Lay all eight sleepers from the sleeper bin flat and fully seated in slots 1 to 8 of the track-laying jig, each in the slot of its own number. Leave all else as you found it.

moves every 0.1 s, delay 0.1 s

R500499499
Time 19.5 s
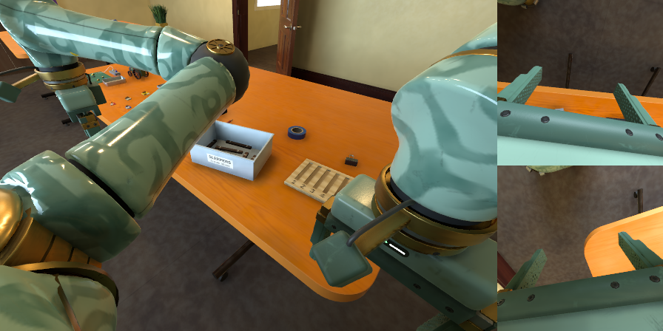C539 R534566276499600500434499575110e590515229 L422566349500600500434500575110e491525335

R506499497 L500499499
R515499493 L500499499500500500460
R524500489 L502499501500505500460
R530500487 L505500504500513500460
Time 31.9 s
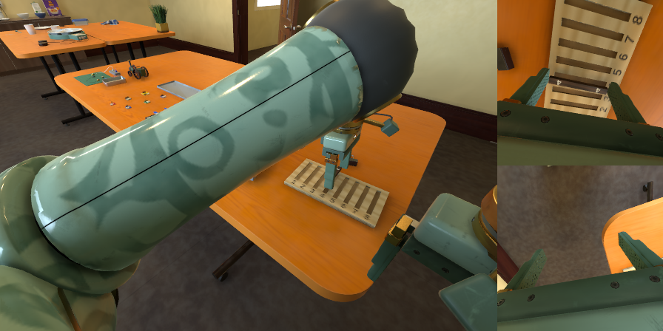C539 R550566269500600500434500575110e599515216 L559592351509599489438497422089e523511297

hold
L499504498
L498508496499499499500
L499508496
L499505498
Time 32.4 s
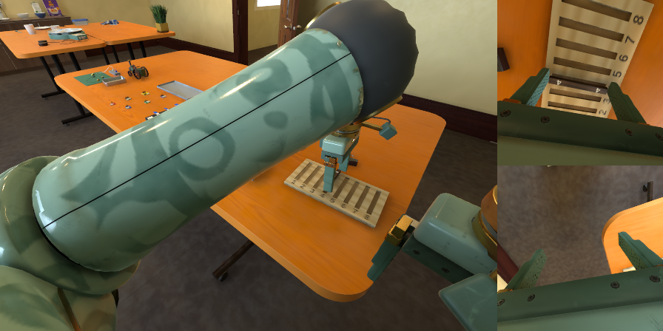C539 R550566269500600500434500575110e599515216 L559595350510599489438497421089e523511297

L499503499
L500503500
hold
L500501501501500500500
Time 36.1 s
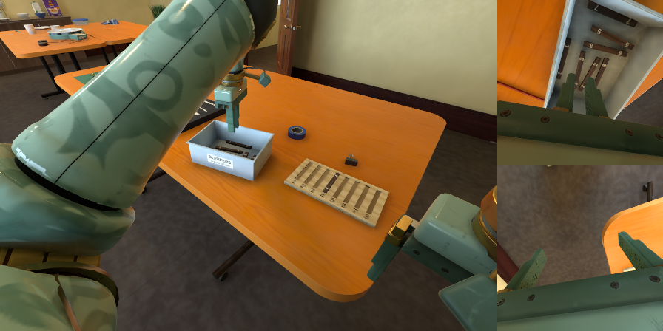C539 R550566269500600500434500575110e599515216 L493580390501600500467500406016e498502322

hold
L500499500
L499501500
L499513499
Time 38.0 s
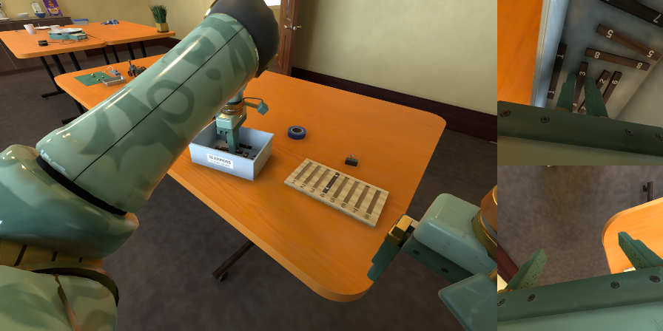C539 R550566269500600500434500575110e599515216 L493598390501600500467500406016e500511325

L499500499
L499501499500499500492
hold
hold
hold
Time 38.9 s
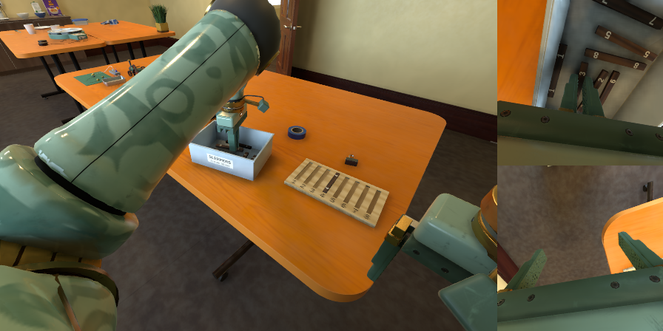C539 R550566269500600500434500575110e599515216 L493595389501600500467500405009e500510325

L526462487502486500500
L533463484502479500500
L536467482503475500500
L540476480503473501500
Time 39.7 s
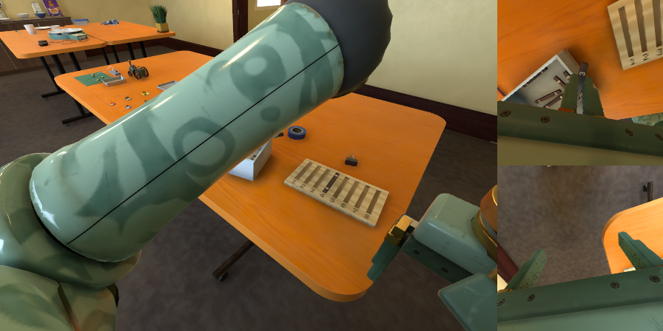C539 R550566269500600500434500575110e599515216 L523577375496600507530508405009e519507301

L544518478502472501500e514516484
L542520479502472502500e505504491
L541518480502474502500e501501497
L540518480502479501500e502505498
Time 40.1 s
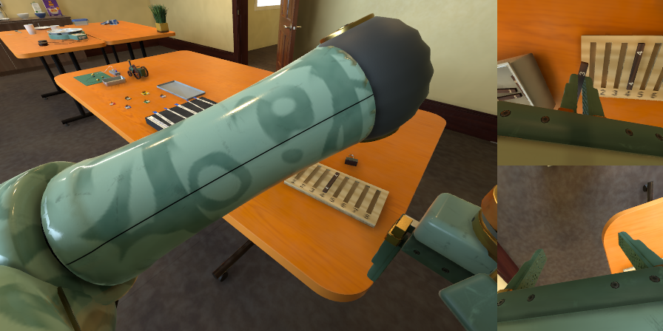C539 R550566269500600500434500575110e599515216 L541585365491599507565511425009e525514294

L535518483502485501500e503510501
L525517488501491500500
L514515493500497500500
L505509496
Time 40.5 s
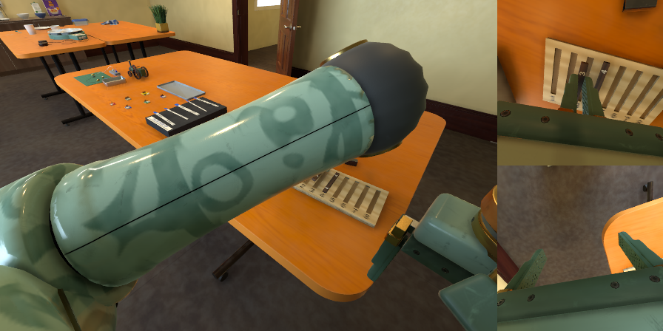C539 R550566269500600500434500575110e599515216 L554592359488599506578514438009e526518294

hold
hold
hold
L500503500500500499500
L500506500
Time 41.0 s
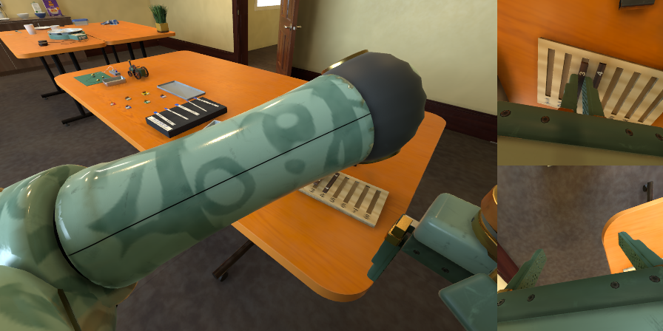C539 R550566269500600500434500575110e599515216 L554594358488599506577513438009e527520294

L499506500
L499504500
L500502501
L501501501501499499500
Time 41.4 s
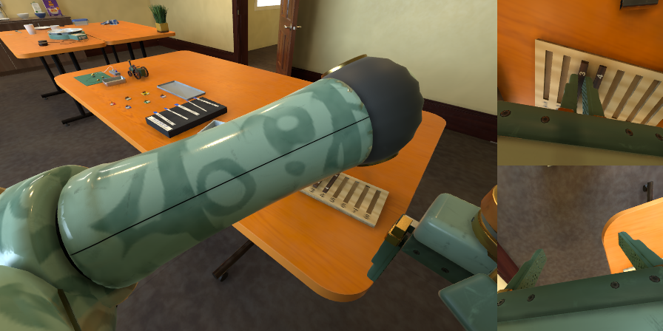C539 R550566269500600500434500575110e599515216 L554597359488599506577513438009e527521295

L500501500499499495500
L500501499497500492500
L499502499496500492500
L499501500495500493500
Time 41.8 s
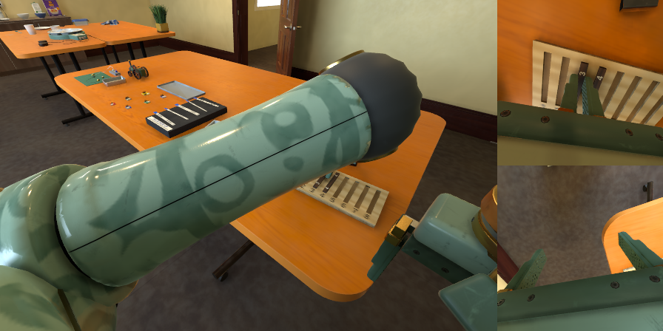C539 R550566269500600500434500575110e599515216 L555597359494600504578507438009e527520295

hold
L499500500499500498500
hold
hold
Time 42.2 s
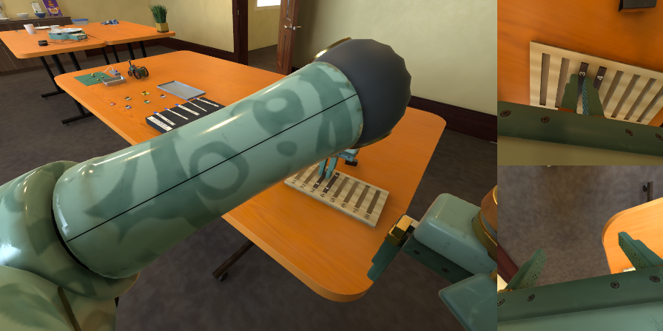C539 R550566269500600500434500575110e599515216 L555598359501600500579499438009e525518297

L500500499500500500508
hold
hold
L499500500
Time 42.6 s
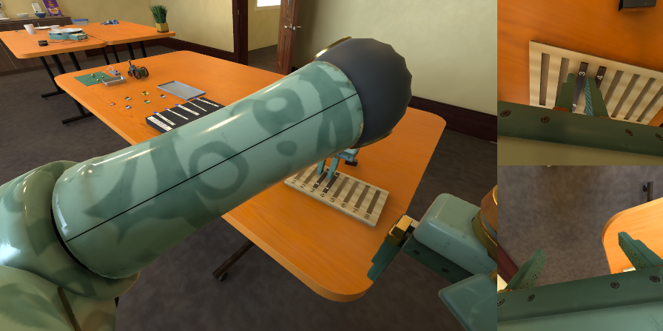C539 R550566269500600500434500575110e599515216 L555598359501600500579499438017e525518297

L498498500
L494488503
L490478506500499500540e493484503
L483477510500491500540
L479484512500482500540
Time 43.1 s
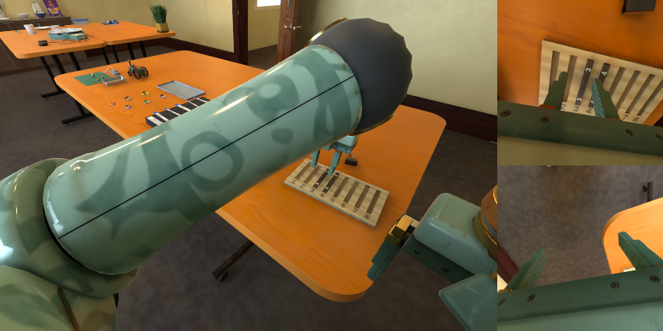C539 R550566269500600500434500575110e599515216 L552592361501600500580499440053e524514298

L479489513500475500538
L482490511500471500500
L483491510500470500500
L483492509500470500500
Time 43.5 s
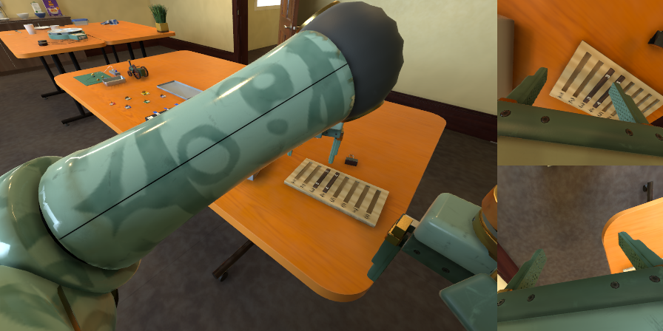C539 R550566269500600500434500575110e599515216 L544587366501600500596499473095e522512299

L483492509500470500500
L483492509501470500500
L483492510500470501500
L483492510500470501500e497502507
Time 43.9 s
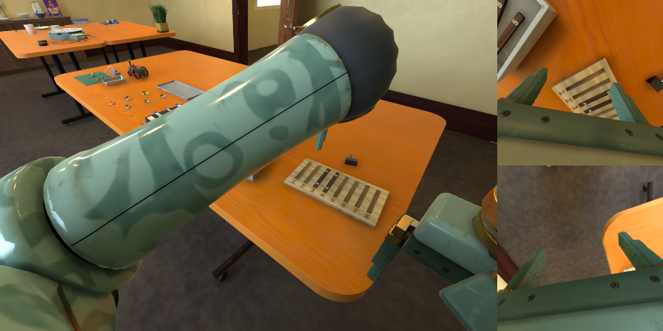C539 R550566269500600500434500575110e599515216 L536584370501600501598499518095e522513301

L484492510500470500500e496500507
L483491509501469500500e497500506
L483492510500470500500
L483492510500471500500
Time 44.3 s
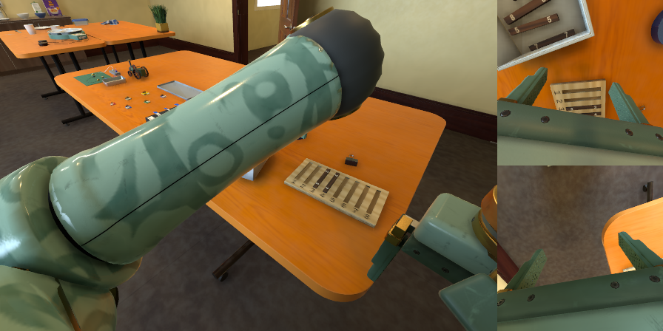C539 R550566269500600500434500575110e599515216 L530581375500600501581500558095e521514303

L482494510500471500500
L482495510500470500500
L483496510500470500500
L482497510500469500500
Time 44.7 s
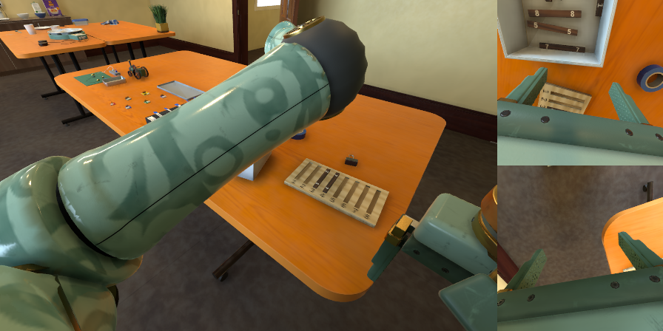C539 R550566269500600500434500575110e599515216 L523579379500600500549500587095e519515307

L482498510501470500500
L482498510501470500500e495504509
L482499511500470499500
L482499511500470499500
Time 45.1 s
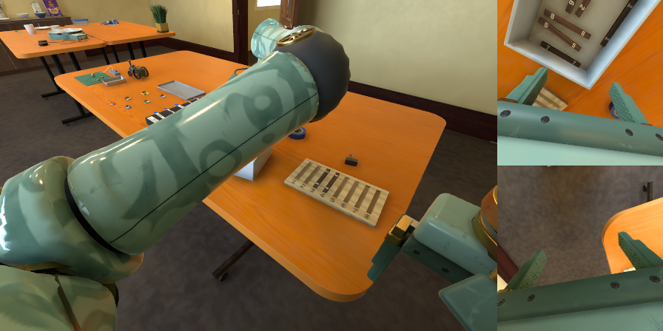C539 R550566269500600500434500575110e599515216 L515578384500600500506500600095e518518311

L482500511500470500500
L482500510500470500500
L482500510500470500500
L482500510501470500500
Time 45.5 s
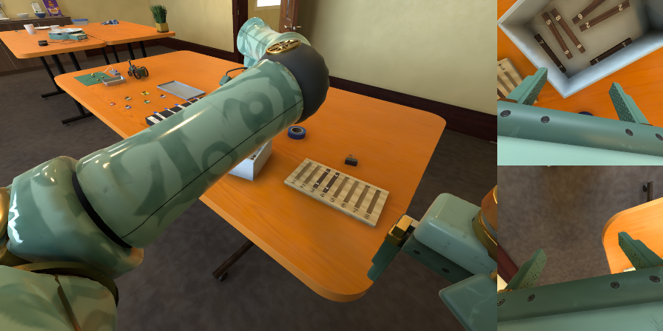C539 R550566269500600500434500575110e599515216 L508578389500600500462500593095e514522316

L482500511501470500500e491506511
L482501511501470499500
L482501510500471499500
L483501509500473500500
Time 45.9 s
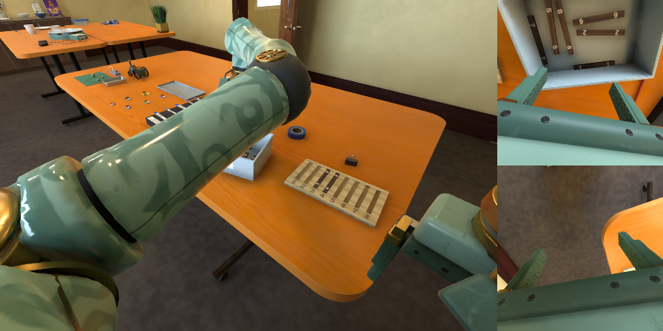C539 R550566269500600500434500575110e599515216 L500579393500600500426500567095e511525321

L487500508500478500500
L490499505501484500500
L494499503501491500500
hold
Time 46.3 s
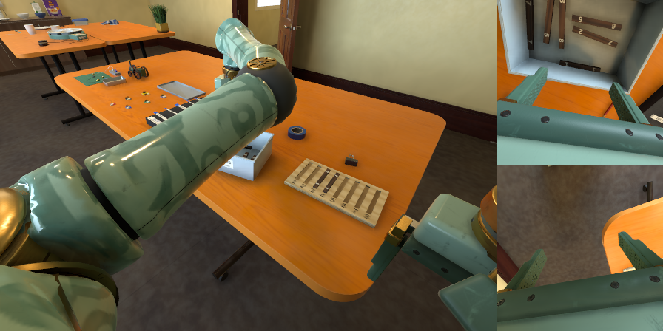C539 R550566269500600500434500575110e599515216 L495579396500600500410500543095e508528325

hold
hold
L501499496500507500460
L502499492500515500460
L504499488500522500460
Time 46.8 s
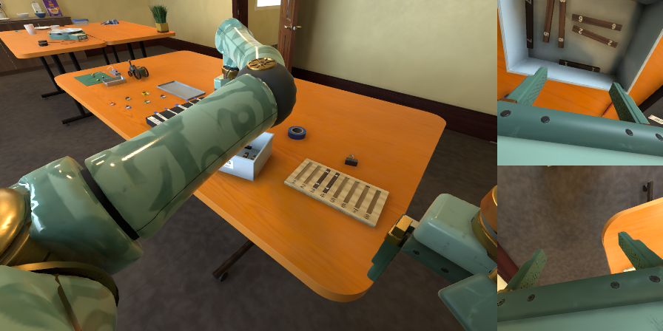C539 R550566269500600500434500575110e599515216 L496580396500600500411500545093e508528325

L504499486500526500460e510488488
L504499485499528500463e509486487
L504499485499527501500e508487488
L505499486500527501500
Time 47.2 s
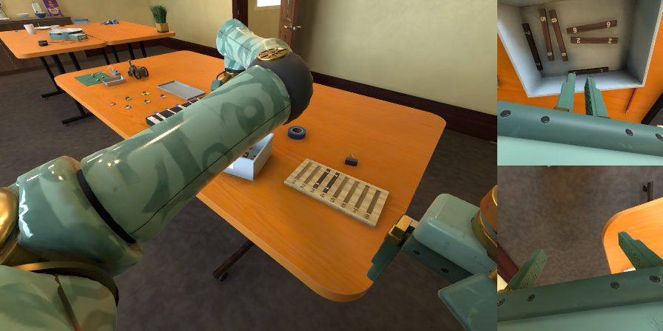C539 R550566269500600500434500575110e599515216 L497579391501600500433500574016e512524320

L505499485500528500500
L505499485499528500500
L504499485499528500500
L505499486500528500500
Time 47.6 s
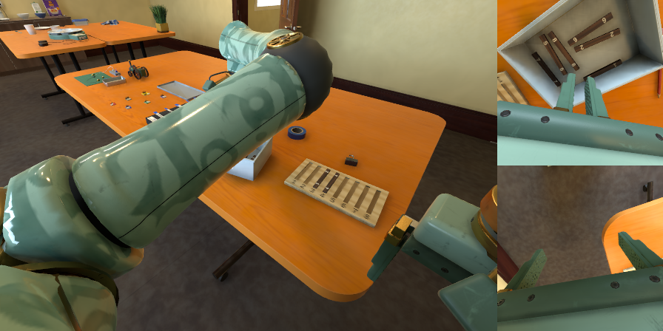C539 R550566269500600500434500575110e599515216 L499580385501600500468500595016e515519315

L505499485500528500500
L505499485500528501500
L504499486500527501500e503486487
L504499486500527500500
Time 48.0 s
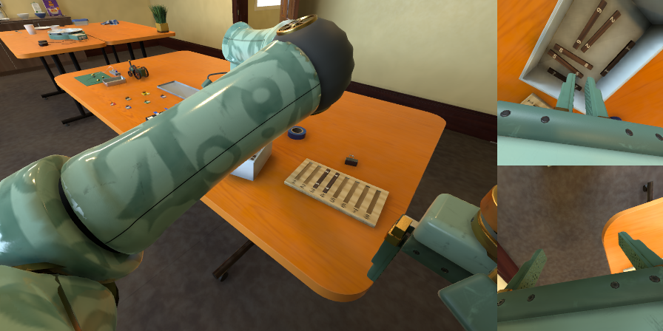C539 R550566269500600500434500575110e599515216 L502579379500600500508500600016e518515309

L504499487499524500500
L503500489499520500500
L503500492500515500500
L501499495500508500500
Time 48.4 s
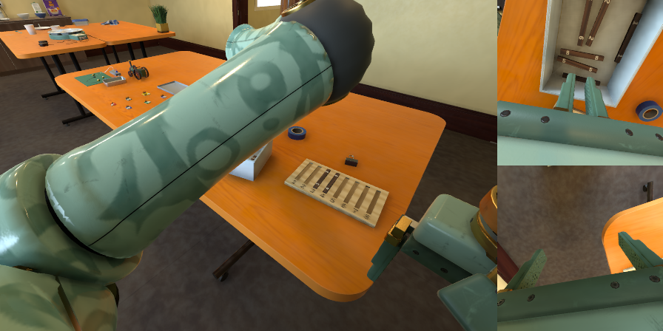C539 R550567269500600500434500575110e599515216 L503580374500600500542500591016e518510305

hold
hold
hold
hold
L499513500
